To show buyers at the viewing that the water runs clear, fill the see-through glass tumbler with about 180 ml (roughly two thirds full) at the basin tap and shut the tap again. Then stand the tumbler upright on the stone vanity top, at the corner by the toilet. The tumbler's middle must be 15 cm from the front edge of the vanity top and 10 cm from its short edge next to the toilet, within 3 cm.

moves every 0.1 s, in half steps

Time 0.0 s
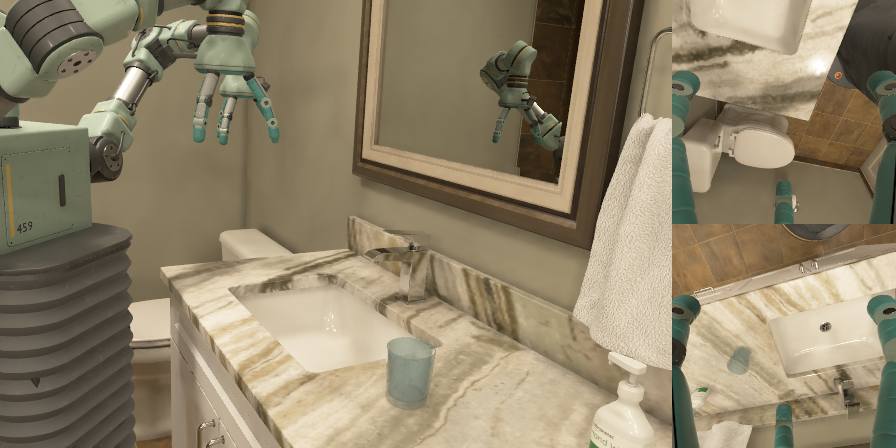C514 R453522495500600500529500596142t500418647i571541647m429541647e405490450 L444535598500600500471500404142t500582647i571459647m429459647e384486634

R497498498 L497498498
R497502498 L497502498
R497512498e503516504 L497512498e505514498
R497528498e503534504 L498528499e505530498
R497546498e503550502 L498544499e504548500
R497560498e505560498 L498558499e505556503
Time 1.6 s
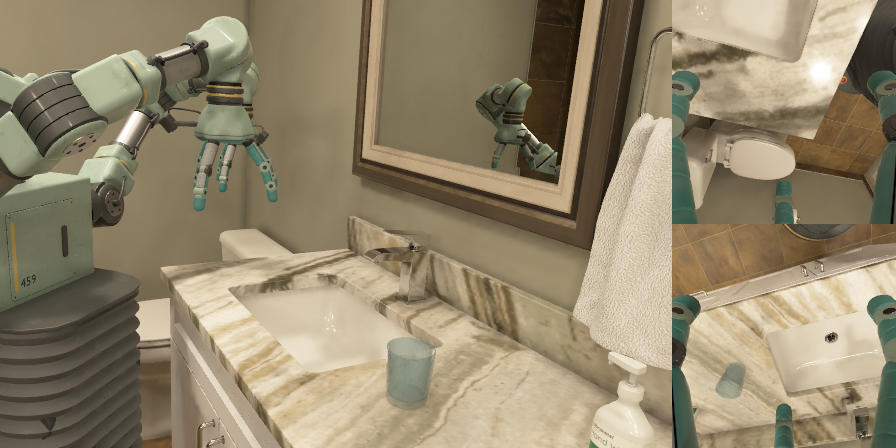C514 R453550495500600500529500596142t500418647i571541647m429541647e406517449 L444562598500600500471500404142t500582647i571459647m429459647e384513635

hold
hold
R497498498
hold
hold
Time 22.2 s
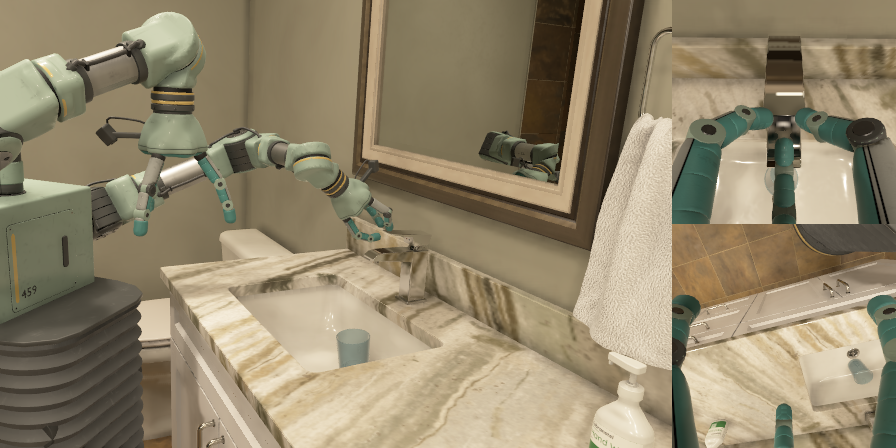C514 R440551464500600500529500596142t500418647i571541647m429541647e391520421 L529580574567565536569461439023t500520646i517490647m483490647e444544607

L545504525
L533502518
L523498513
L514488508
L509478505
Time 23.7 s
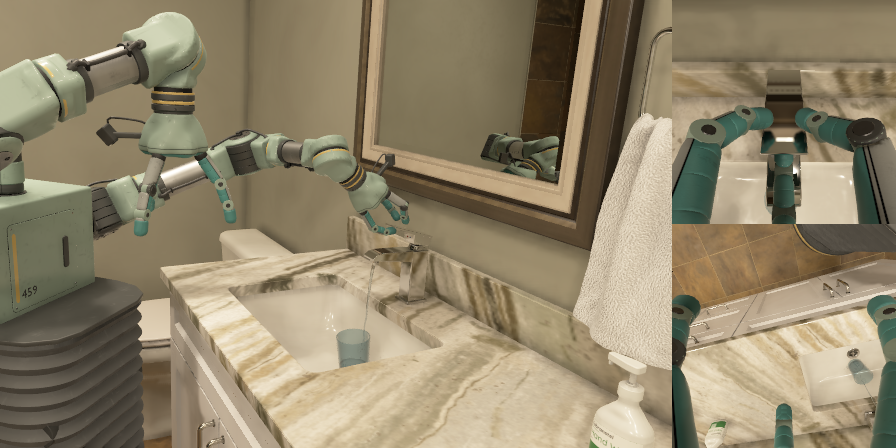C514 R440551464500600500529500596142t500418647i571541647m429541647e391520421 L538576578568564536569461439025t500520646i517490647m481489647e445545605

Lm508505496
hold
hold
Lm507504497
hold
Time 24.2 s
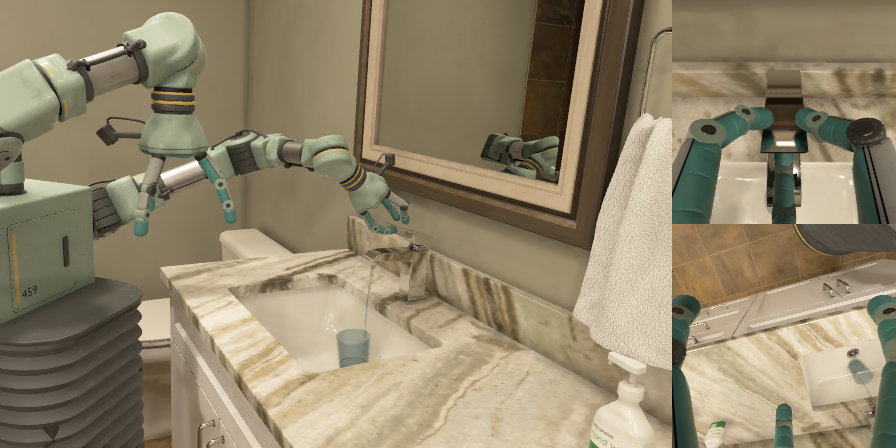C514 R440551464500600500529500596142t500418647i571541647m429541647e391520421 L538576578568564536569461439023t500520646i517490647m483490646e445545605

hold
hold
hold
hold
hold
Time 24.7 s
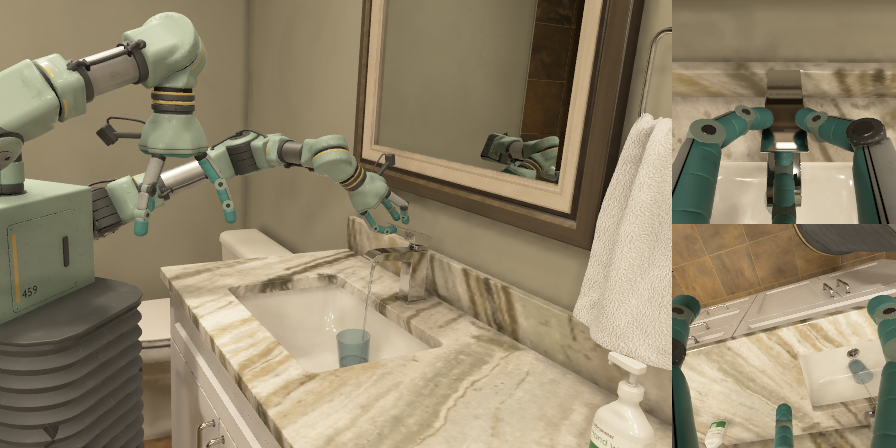C514 R440551464500600500529500596142t500418647i571541647m429541647e391520421 L538576578568564536569461439023t500520646i517490647m484491646e445545605

Lm505503497
hold
hold
Lm505503498
hold
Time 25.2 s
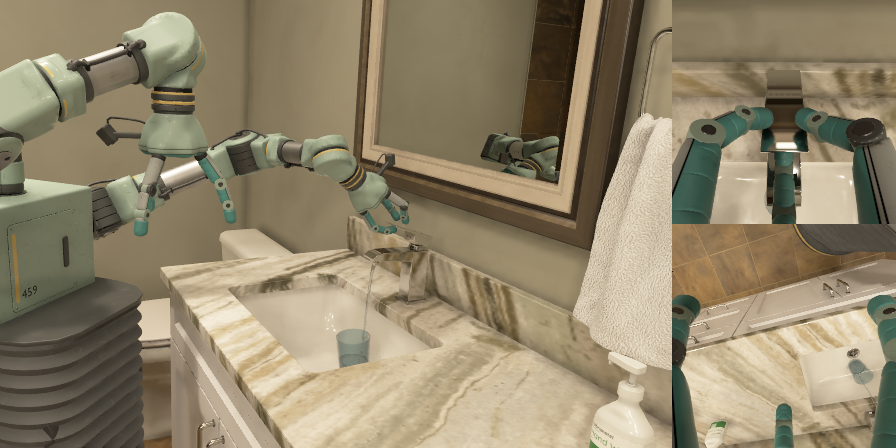C514 R440551464500600500529500596142t500418647i571541647m429541647e391520421 L538576578568564536569461439023t500520646i517490647m483490646e445545605

hold
Lm504502498
hold
hold
hold
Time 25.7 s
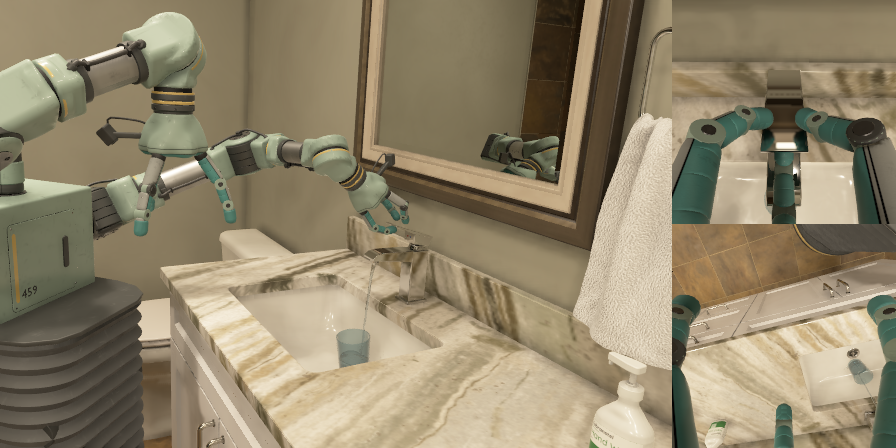C514 R440551464500600500529500596142t500418647i571541647m429541647e391520421 L537576578568564536569461439023t500520646i517490647m483490647e445545605

hold
hold
hold
hold
hold
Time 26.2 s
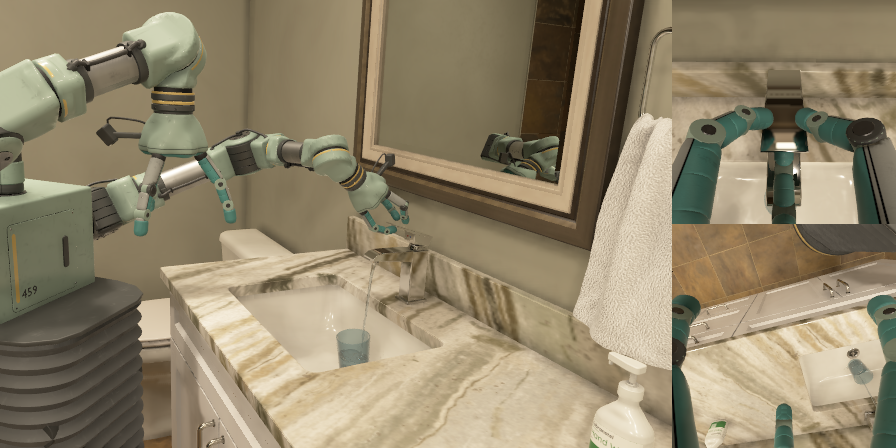C514 R440551464500600500529500596142t500418647i571541647m429541647e391520421 L537576578568564536569461439023t500520646i517490647m483490647e445545605

Lm503502498
hold
hold
hold
hold
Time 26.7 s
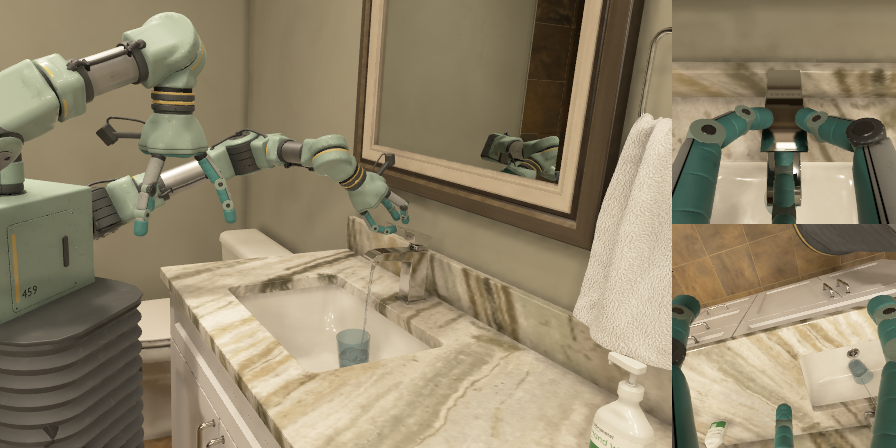C514 R440551464500600500529500596142t500418647i571541647m429541647e391520421 L537576578568564536569461439023t500520646i517490647m483490646e445545605

hold
hold
hold
hold
hold
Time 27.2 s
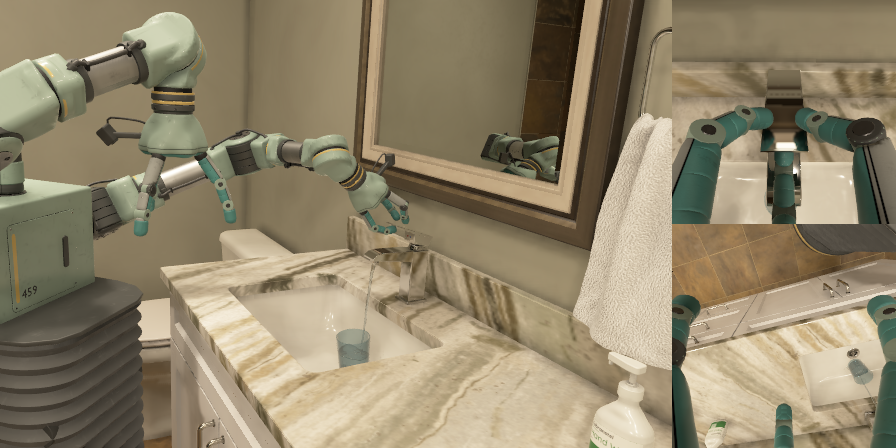C514 R440551464500600500529500596142t500418647i571541647m429541647e391520421 L537576578568564536569461439023t500520646i517490647m483490646e445545605

hold
hold
hold
hold
Lm503501499
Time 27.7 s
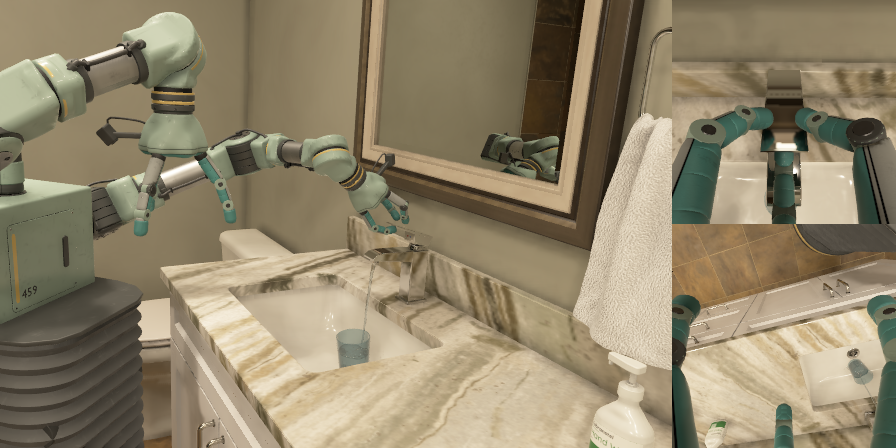C514 R440551464500600500529500596142t500418647i571541647m429541647e391520421 L537576578568564536569461439023t500520646i517490647m483490646e445545605

Lm502501499
hold
hold
hold
L497498498
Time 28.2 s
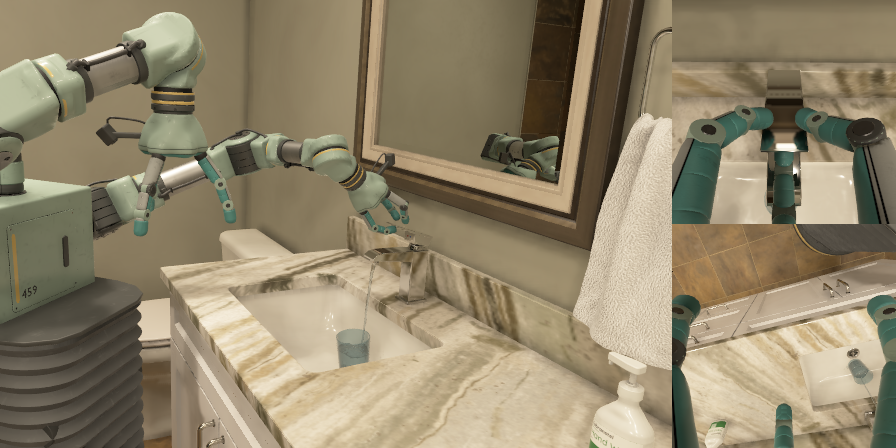C514 R440551464500600500529500596142t500418647i571541647m429541647e391520421 L537576578568564536569461439023t500520646i517490647m483490646e445545605

L495512497
L491528495
L489542496m501501500
L490542497m499499501
L492534498m498499501
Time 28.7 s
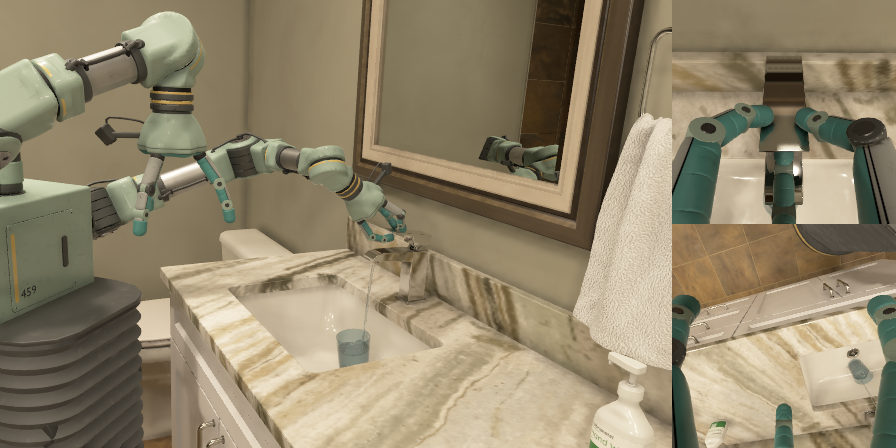C514 R440551463500600500529500596142t500418647i571541647m429541647e391520421 L536582577568564536569461439023t500520646i519492647m484491646e446547606

Li498498499
hold
L498510499i497496499
L498498499i497496500
L498488499t500499500
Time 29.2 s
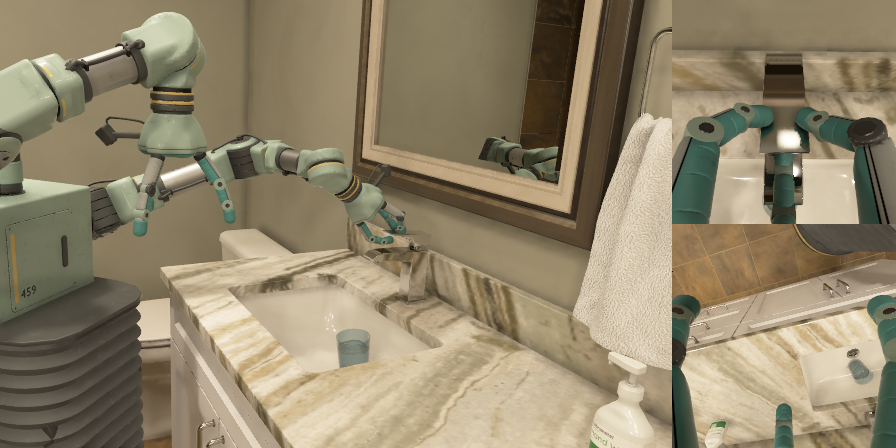C514 R440551463500600500529500596142t500418647i571541647m429541647e392520421 L536582577569564536568461439024t500520646i519491646m483490646e446548606

L497486501i496496500
Li496496500
Li498498500
Li501501500
L497496498i502503500
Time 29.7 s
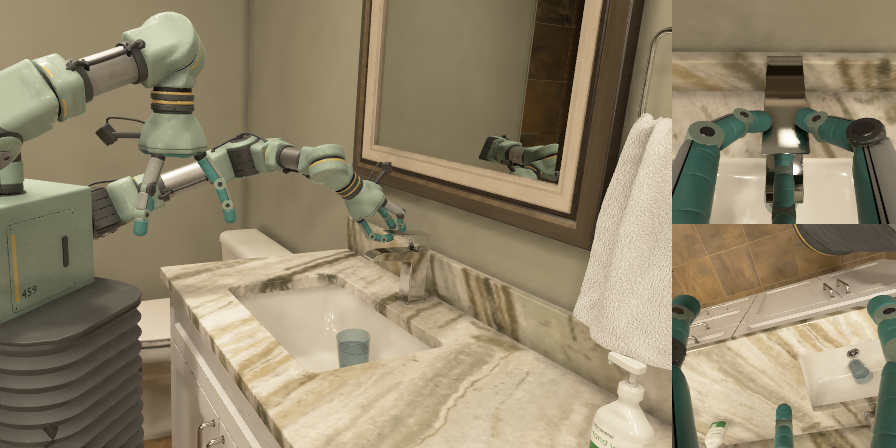C514 R440551464500600500529500596142t500418647i571541647m429541647e391520421 L536581577568564536569461439023t500520646i516488646m483490646e445546606

hold
hold
hold
hold
hold
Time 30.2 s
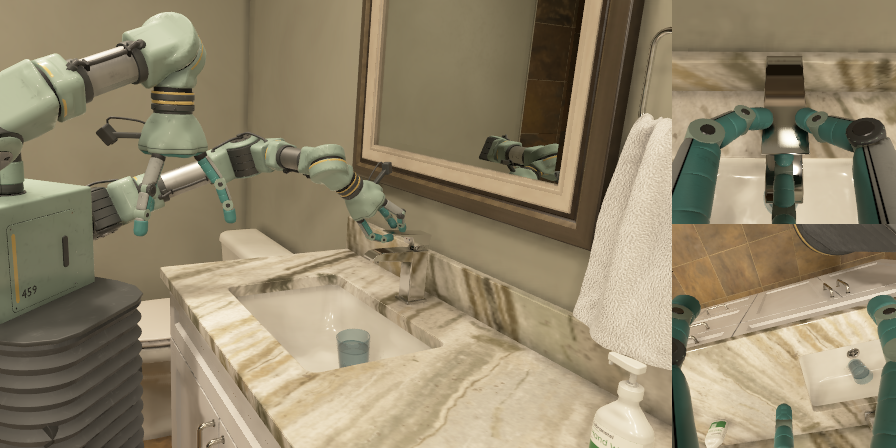C514 R440551464500600500529500596142t500418647i571541647m429541647e391520421 L536581577568564536569461439023t500520647i517490646m483490646e445546606

hold
hold
hold
hold
hold
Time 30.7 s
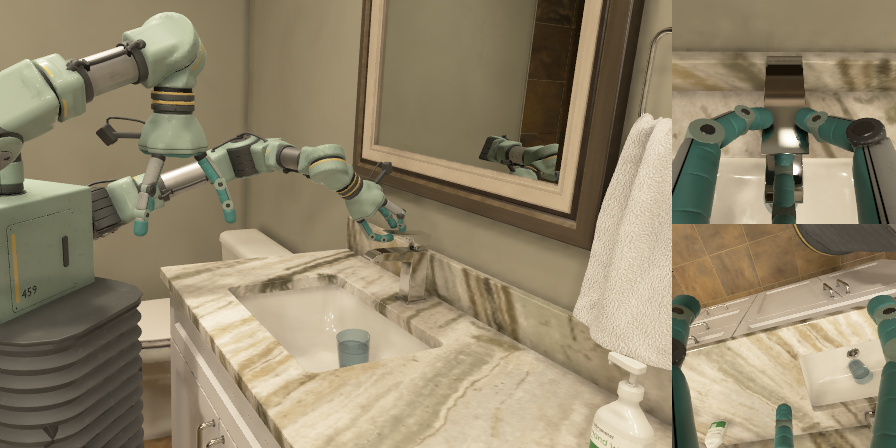C514 R440551464500600500529500596142t500418647i571541647m429541647e391520421 L536581577568564536569461439023t500520647i517490646m483490646e445546606

hold
hold
hold
hold
hold
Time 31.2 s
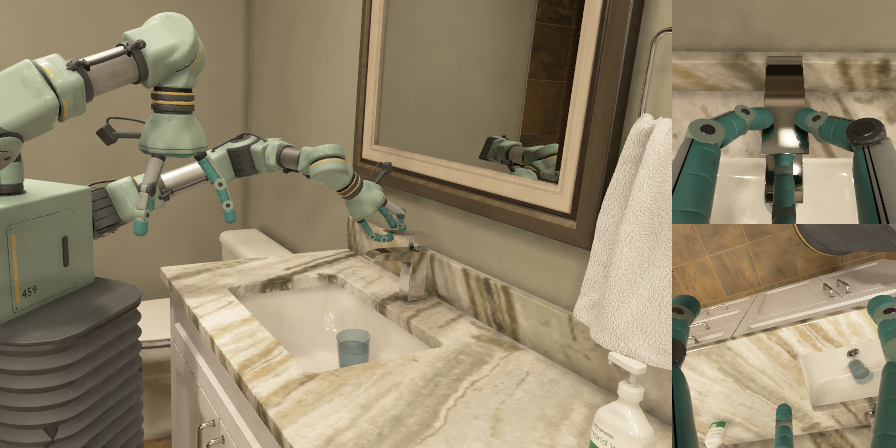C514 R440551464500600500529500596142t500418647i571541647m429541647e391520421 L536581577568564536569461439023t500520647i517490646m483490646e445546606

hold
hold
L488494493t500503500i502498500m497499500
L476494486t500511500i510494500m490494500
L453492474t500519500i517490500m483490500
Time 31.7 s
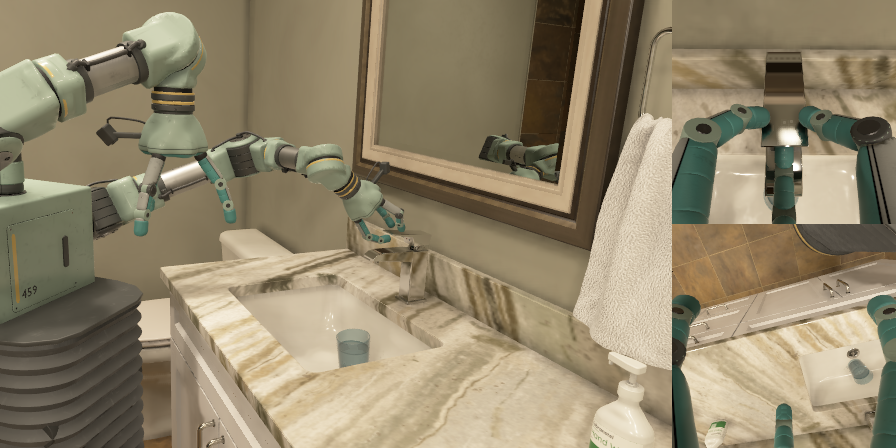C514 R440551464500600500529500596142t500418647i571541647m429541647e391520421 L534580576568564536569461439035t500526647i522487646m478487646e445546606

L433492465499500502500t500525500i522487500m478487500
L415496455497500510500t500527500i524486500m476486500
L408506451493500517500t500527500i524486500m476486500
L410522452488500525500t500518500
L418542454483500530500
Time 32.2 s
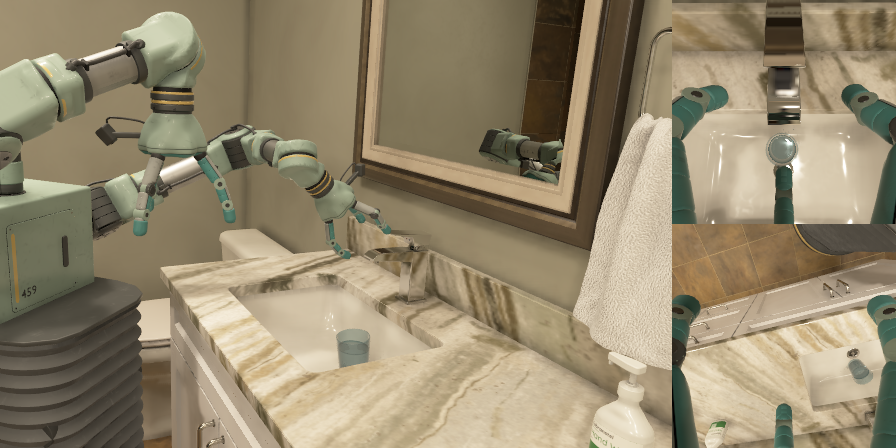C514 R440551463500600500529500596142t500418647i571541647m429541647e391520421 L516583567561572532572465440107t500563647i553469647m447469647e443542607

L429562463482498533500
L442582468481498535500
L454600476482500536500
L465612481481500535500
L473618487483500531500
